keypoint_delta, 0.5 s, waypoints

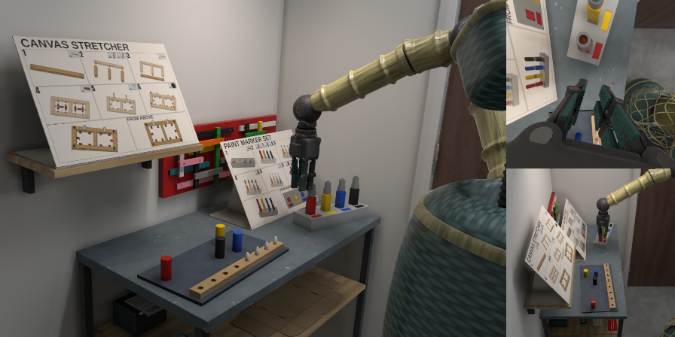R 173 398 1382, 1 100 0, 58 0 -81, 24. Base. Camera 1368, 1 25 97, 100 -5 0

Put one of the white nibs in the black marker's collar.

R431559388489500477512499520 B500500500
